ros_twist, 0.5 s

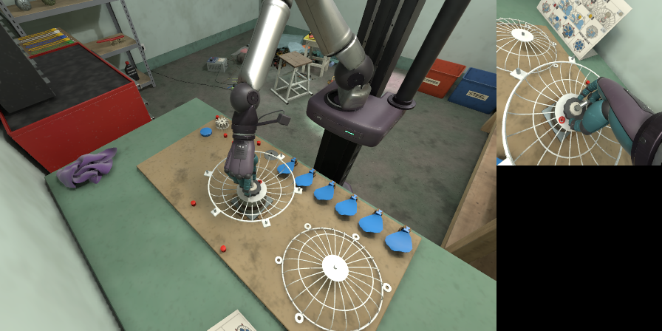R 535 -7 107, -6 11 -99, 87 49 0, 29, tips 14 17 124, 15 76 125, 6 45 63, -10 42 56, -22 42 50. Base. Camera 795 263 626, -45 -48 -76, -70 71 -3

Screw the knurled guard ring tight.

twist: {linear: {x: 0.000, y: 0.000, z: 0.002}, angular: {x: 0.02, y: -0.01, z: -0.11}}
gripper: {position: 0.014}
thumb: {thumb_x: 0.001, thumb_y: -0.006, thumb_z: 0.001}
index: {index_x: -0.001, index_y: 0.006, index_z: 0.001}
middle: {middle_x: 0.000, middle_y: 0.000, middle_z: 0.000}
ring: {ring_x: 0.000, ring_y: 0.000, ring_z: 0.000}
little: {little_x: 0.000, little_y: 0.000, little_z: 0.000}
cmd_vel: {linear: {x: 0.000, y: 0.000}, angular: {z: 0.000}}
